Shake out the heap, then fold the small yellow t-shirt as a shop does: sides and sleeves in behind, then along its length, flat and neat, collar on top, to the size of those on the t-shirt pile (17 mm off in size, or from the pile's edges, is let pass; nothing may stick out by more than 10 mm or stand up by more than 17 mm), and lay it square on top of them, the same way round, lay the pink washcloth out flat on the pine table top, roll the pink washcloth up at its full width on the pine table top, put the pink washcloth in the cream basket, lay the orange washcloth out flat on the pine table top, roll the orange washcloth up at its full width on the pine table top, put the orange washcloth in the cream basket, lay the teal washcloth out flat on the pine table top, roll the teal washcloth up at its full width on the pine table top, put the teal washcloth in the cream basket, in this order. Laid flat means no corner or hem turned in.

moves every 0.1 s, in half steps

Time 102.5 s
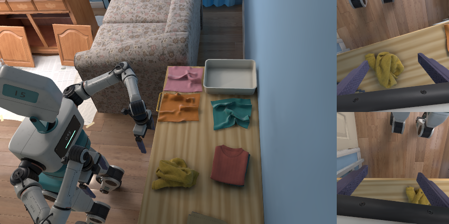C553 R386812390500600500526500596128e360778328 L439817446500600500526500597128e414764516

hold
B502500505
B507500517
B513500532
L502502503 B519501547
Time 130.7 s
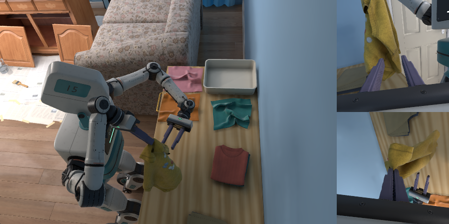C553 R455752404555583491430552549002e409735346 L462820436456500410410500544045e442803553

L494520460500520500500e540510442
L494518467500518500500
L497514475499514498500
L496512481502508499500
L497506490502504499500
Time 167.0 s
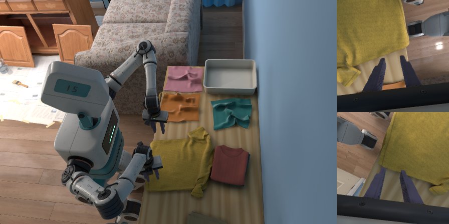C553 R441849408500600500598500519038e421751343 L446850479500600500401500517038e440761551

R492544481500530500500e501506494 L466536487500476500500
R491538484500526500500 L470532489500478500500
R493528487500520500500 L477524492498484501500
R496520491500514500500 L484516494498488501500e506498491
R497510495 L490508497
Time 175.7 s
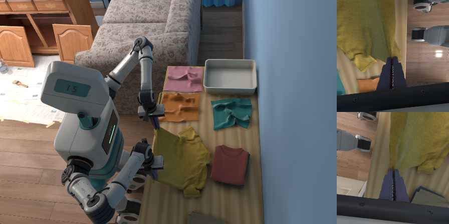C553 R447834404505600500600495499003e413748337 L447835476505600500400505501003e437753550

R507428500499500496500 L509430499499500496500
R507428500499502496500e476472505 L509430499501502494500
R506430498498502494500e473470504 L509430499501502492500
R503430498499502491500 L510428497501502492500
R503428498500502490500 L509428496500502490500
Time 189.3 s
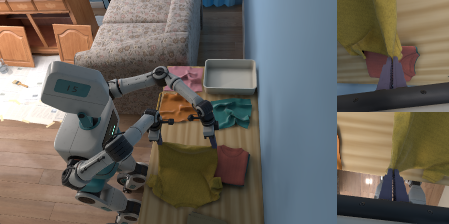C553 R450843458501600506487506401003e428739391 L522843448517597480513518597003e459777516

R506528533512500499500 L506530533520500498500
R507526534510500497500 L507528534520500498500
R506526535510500497500 L506526535522500497500e500492486
R506526535512500499500 L504526537525500497500
R506526535513500498500 L506524535527500496500
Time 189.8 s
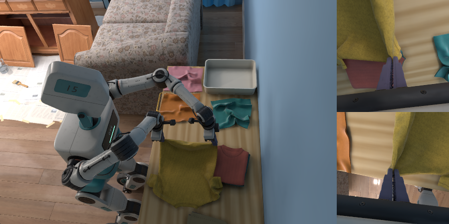C553 R452851467502599516487516402003e432745395 L524851457519598500513497599003e460777512

R506526535513500498500 L506526535527500496500
R504528534513500498500 L506528535527500496500
R505530531513500498500 L505532531525500497500
R504532527515500497500 L504534527525500497500
R502536520513500498500 L504536519522500497500
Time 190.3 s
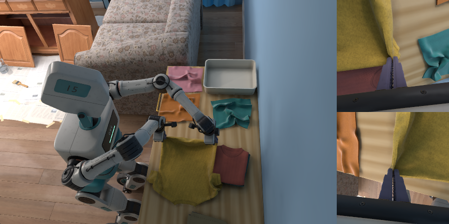C553 R453859476504596528487529405003e435751397 L525859466522595523513473596003e461779505

R502538513513500498500e514526500 L502538513518500497500
R501536509512500499500e519534492 L500538510512500499500
R501532504509500499500e516532488 L501532504509500499500
R501526504506500498500e513526491 L501526502
R501518502504500499500e510520493 L500518500502500499500
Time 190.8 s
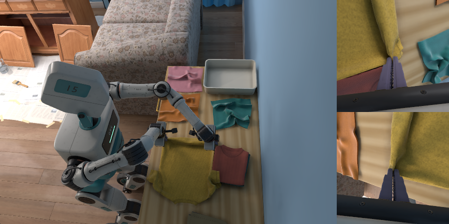C553 R453868478505593537488537408003e439759396 L525868468524591533512463592003e461785499

Re505510497 L498510501502500499500
R500502500
R500500500 L500500500
hold
hold
hold
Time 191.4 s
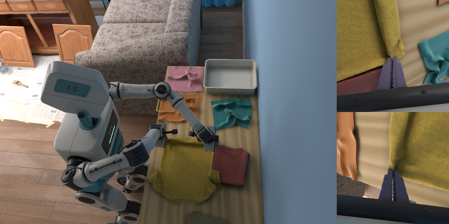C553 R454869478505593538488538408003e439760395 L525870468524591534512462592003e461785498

R500494500504500499500 L501492502504500499500
R500488497510500497500 L501484502510500500500
R499480496518500497500 L502476499517500500500
R500472497522500497500 L499470498523500498500
R500466500523500498500 L499468498527500496500
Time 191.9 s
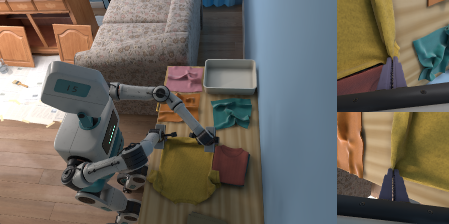C553 R454865478507587548489549413003e438756390 L525865468524586544512452587003e460785491

R499468498523500498500 L500468500524500495500
R499474498520500498500 L500476500519500496500
R498482501513500498500 L500482500515500497500
R500490500507500500500 L500490500
L500496500503500500500
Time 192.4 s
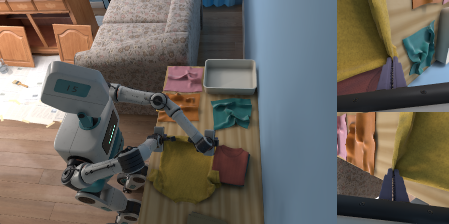C553 R454859478509579561489561422003e437753384 L525859468527578557510439578003e457786482

hold
hold
hold
R500500500500500500540 L500500500500500500540
R500500500500500500540 L500500500500500500540
R500500500500500500540 L500500500500500500540
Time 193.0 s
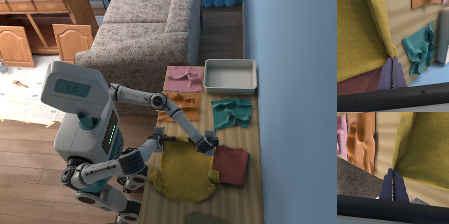C553 R454859478508579561489562422003e437753383 L525859468527577557511438578003e457786482

R500500500500500500540 L500500500500500500540
R500500500500500500540 L500500500500500500540
R500500500500500500530 L500500500500500500527
hold
hold
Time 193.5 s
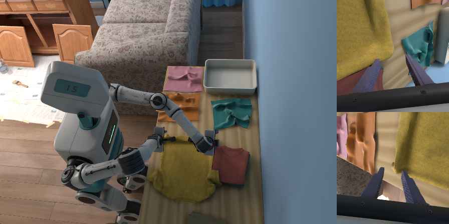C553 R453859478508579561489562422056e437753383 L525858468527577557510438578070e457786482

hold
hold
hold
hold
hold
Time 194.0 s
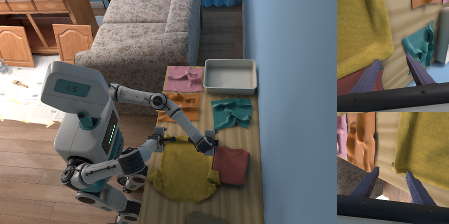C553 R453859478508579561489562422070e437753383 L525858468527577557510439578070e457786482

hold
R501488502 L500490500
R501474502 L498476501
R499460498 L498458501
R499450498 L496448501
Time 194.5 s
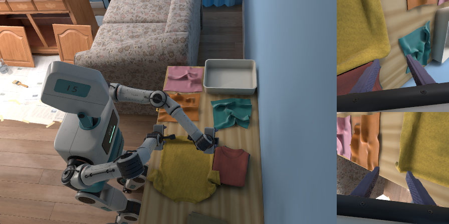C553 R454852478508579561489562422070e436753379 L525852468527577557511438578070e458782483

R498446501 L496444501
R498448501499496498500 L494446502497496500500
R499452498492486496500 L491454501492488499500
R500456493488478494500 L487460502487480499500
R499458488485474493500 L485464503484476499500
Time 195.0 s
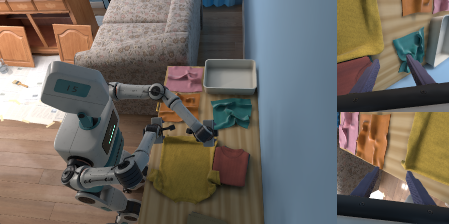C553 R453839477505582556501556417070e435753371 L523839469522581554502444583070e457774486

R501460484485472493500 L482464503484474499500
R502460482485472493500 L481464504484474499500
R503462476485474493500 L479466505484476499500
R503462470485474493500 L476466507483476497500
R504462468485472493500 L475468510483474497500
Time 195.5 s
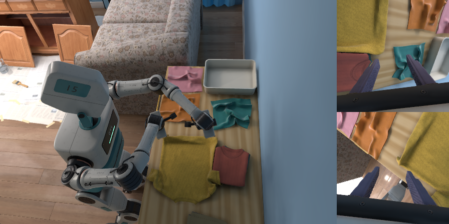C553 R454828470497590544527543414070e435753369 L517829470512589545480458589070e457767494

R506464464485472493500 L475468510483474500500
R507466458485474493500 L471470511483476500500
R509466454485474493500 L468472513484476499500
R510468451485472493500 L469474515484476499500
R512470447485472493500 L467476516484474499500
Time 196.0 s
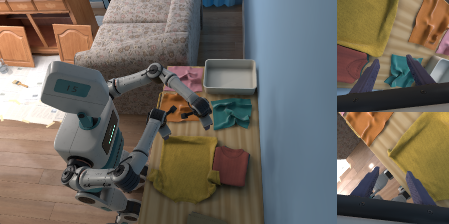C553 R456818457494595531552529420070e433751367 L509822474504595532459473587070e456761507

R514472444484474492500 L464476516483474500500
R513474442484474492500 L463478517483476500500
R515476438485474493500 L461480518484476499500
R516480432485472493500 L460484519484474499500
R516482430484472492500 L460486519483474500500
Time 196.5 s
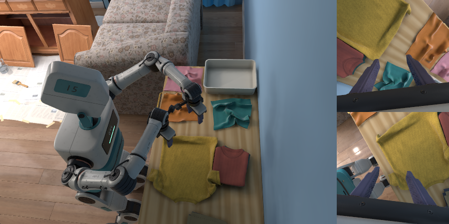C553 R460812440495599516573514433070e431749363 L498816479500599517438487577070e453758524

R518484428484474492500 L457486523483476500500e472492567
R518486426485474493500 L455490523484476499500
R518490428485476493500 L458492520484478499500
R516494437487478495500 L462494520486480500500
R513498449489482495500 L470498517490484500500
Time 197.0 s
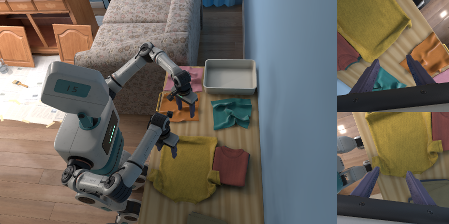C553 R465809421499600503587502450070e427749356 L487814484500600502423499564070e445758542

R509498461492488496500e491494487 L477500512493490500500
R505500479e494492495 L487500507497494502500
R501500494
hold
hold
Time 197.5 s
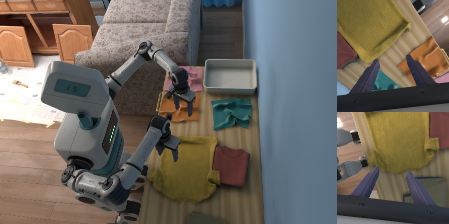C553 R465808417500600500589500453070e426748354 L485814486499600500421499561070e442758546

R492512503500498500491 L492510499500498500491
R485524506500494500500 L484522499499492498500
R477538509500492500500 L474534499500488500500
R468548510500490500491 L466542497500484500500
R464558511500488500500 L460550496500482500491
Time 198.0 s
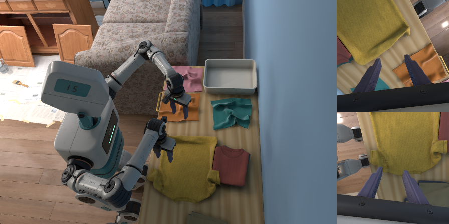C553 R459818420501600500592499460053e427750352 L478822485500600500415500552053e441761549

R460564513500486500491 L456556497500480500500
R459566515501486502500 L454558498500478500493
R458566513501486502496 L454558498500478500500
R458564513500486500500e511516505 L454558498500480500500e492512513
R458564513500484500500e511514509 L453558497498480501500e493512510
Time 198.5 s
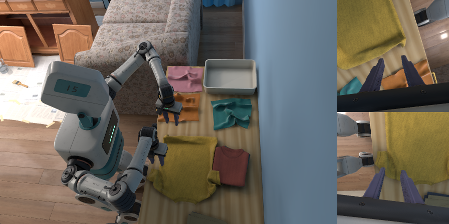C553 R448836423501600500596499473040e429756351 L466838484501600500406500534045e439765554

R459564515500486500500 L453558497498478501500
R459564515501486502500 L456558497500480500500
R462560512501486502500 L459552497500482500500
R465554510500488500500 L463546497500482500500
R474542509500492500500 L472536498500486500500
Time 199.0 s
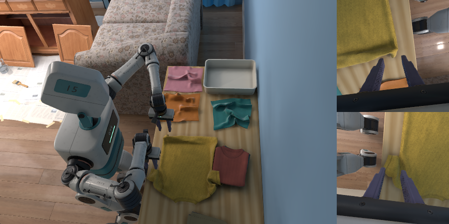C553 R438852427500600500599500485040e434762355 L455853484501600500401501516045e440770556

R483528507500494500500 L480526500498492501500
R490514503 L490514500498496501500
R496504501
hold
hold
hold
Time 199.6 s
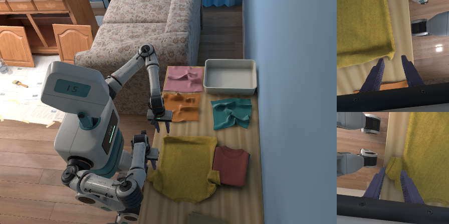C553 R436855428500600500599500487040e435764356 L453855484500600500401500514045e440772556

R500508500 L499508498
R498518501 L497518495500500497500
R496528501499500496500 L497528492499500496500
R496536501 L496534491499500496500e512506489
R494542499501500494500 L493542490499500496500
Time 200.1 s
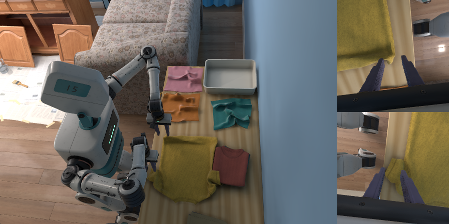C553 R435862428502600499599497487040e437766358 L452862482503600500401503514045e442773554

R494544499500500493500 L493544487500500493500
R496542501500500493500 L493544487500500493500
R496538501499500496500e508510519 L495538489498500494500
R497530500499500496500e507508513 L495530493
R498520501 L497520495499500498500
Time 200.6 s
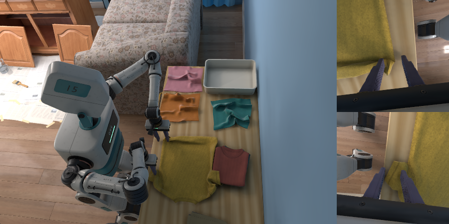C553 R434872428508600499599492487040e439770362 L450872479508600499401508513045e446778550

R498510501 L498510497
hold
hold
hold
L501502502
R500502500 L501504502
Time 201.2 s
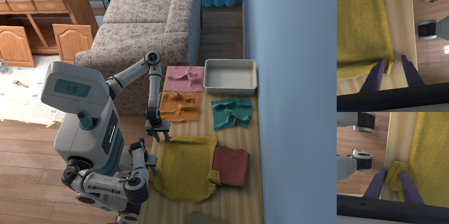C553 R434873428508600499599492487040e440771363 L450873479508600499401508514045e446779550

R500504500 L500506500
L502508499
L502508499
R502502499 L500506500
L500506500
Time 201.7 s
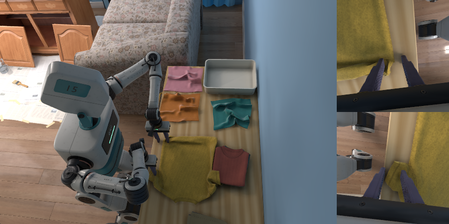C553 R434873428508600499599492487040e440772363 L450874479508600499401508513045e446780550

R500502500 L500508500
R500502500
hold
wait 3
R500502500 L500506500
R500504500
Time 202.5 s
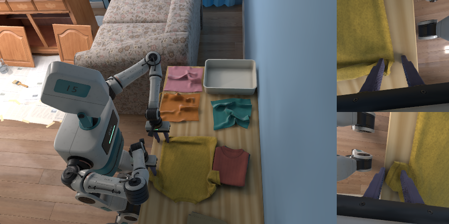C553 R434874428508600499599492487040e440772363 L450874479508600499401508514045e447780550

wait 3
R502502499
hold
R501502502
R501504502
hold
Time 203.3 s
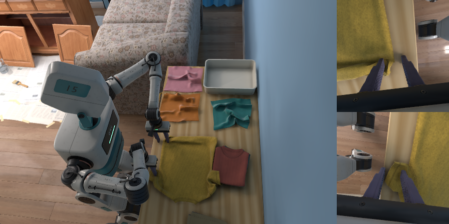C553 R434875428508600499599492487040e440773363 L450874479508600499401508514045e447780550

hold
R500504500500500500491 L500506500500500500491
hold
hold
R504502499500500497491 L500506500500498500491
hold
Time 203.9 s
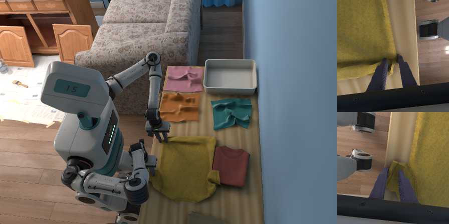C553 R434875428508600499599492487026e440773363 L451874479509600499401509513028e447780550

R504504499499500498491 L498506501501500502491
hold
R500504500500500500492 L497508502500500503491
hold
R500506500501500502496 L494508502501500502495
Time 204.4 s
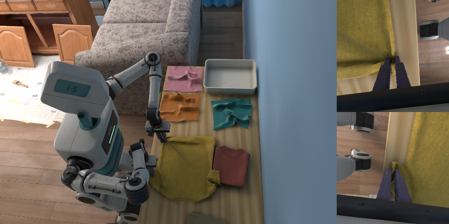C553 R434875428509600499599491487004e440773363 L451874479510600499401510513008e446780550

hold
R497504500500500500497 L496508501500500503497
hold
hold
hold
R500506500 L497506502502502503497
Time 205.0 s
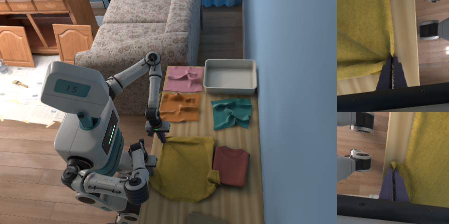C553 R434875428509600499599491487004e440773363 L451874479510600499401510513004e446780550

hold
R499504498 L497508502501500502500
hold
hold
hold
hold
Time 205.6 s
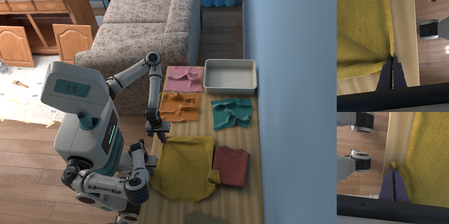C553 R434875428509600499599491487004e440773363 L451874479510600499401510513004e447780549

R500498500500500503500 L497504502499500506500
R503490500499500506500 L498498501500500507500
R506480501499502506500 L502494503501500509500
R507472500500502507500 L503488505503500510500
R511466502500500507500 L505482504501500512500
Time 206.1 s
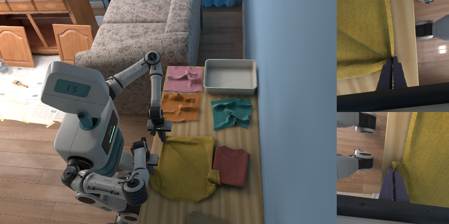C553 R435870428504600499599496486003e439771361 L451872479502600500401502513004e446779550

R516466501501500509500 L507480503502500513500
R517466500501500509500 L510482503503500515500
R522468499501500509500 L511484502502500516500
R524472500501500509500 L514486502502500516500
R529476499501500509500 L514490502502500516500
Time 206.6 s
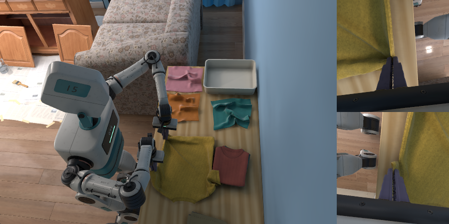C553 R441861428496600500599504486003e437768357 L454867480487599502402487513004e446777549

R530480498501500509500 L516490501503500518500
R532482500501500509500 L516490501502502516500
R533482498501500509500 L516492501503500515500
R533484498500500507500 L516494501503500515500
R535486497500500507500 L517496500502500516500
